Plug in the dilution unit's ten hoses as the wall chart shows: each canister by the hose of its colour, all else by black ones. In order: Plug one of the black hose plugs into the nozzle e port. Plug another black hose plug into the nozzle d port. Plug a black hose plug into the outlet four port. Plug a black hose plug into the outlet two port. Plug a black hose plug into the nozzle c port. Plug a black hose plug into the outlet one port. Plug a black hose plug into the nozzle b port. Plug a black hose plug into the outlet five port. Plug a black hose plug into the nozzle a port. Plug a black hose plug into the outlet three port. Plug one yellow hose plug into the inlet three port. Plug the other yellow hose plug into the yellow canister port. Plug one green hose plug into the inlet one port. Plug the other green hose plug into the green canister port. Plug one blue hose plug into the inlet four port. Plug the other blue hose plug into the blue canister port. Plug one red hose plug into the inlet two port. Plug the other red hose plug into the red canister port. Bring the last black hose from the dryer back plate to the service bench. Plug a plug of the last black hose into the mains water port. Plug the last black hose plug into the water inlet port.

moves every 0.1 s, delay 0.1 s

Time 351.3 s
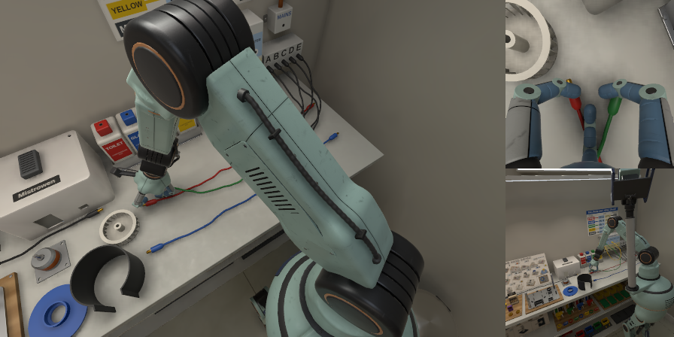C558 R420668332459591497539520590027t500478632i518511633m482511632e484537309 E468558

R496500484
R497500485
R498497491
R500494499
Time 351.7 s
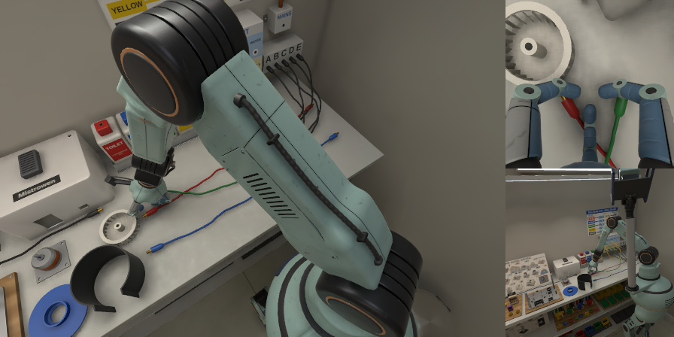C558 R418668326459591497539520590027t500478632i518511633m482511632e483537307 E468558

R502490503499502500500
R504487506498505501500
R506490507495512503500
R508495508491519504500
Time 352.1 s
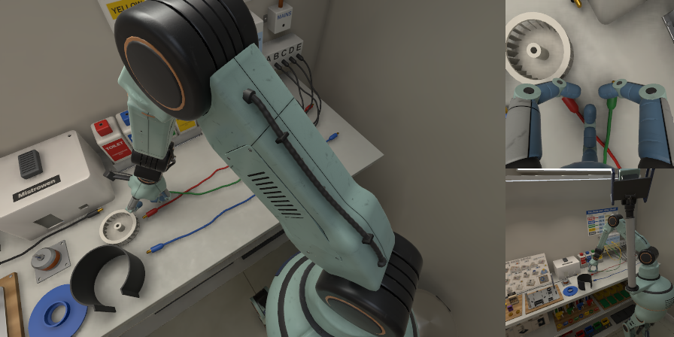C558 R419664328458591497544523587027t500478632i518511633m482511632e485534306 E468558

R508498508490521505500
R508500508491521505500
R509501508491522505500
R509500508490522505500
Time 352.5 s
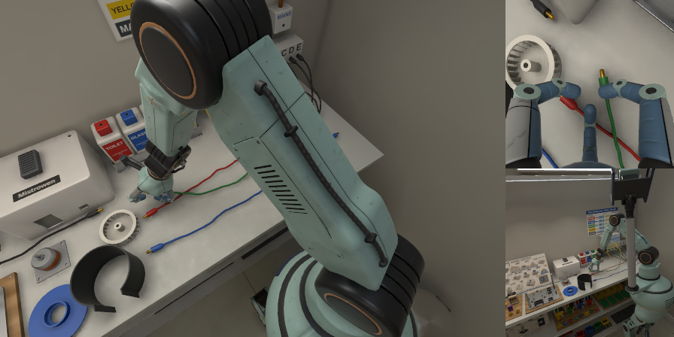C558 R423663331451587499566538564027t500478632i518511633m482511632e489532308 E468558

R509500508490521505500
R509500508491521505500
R509500509491522504500
R508500508491522504500
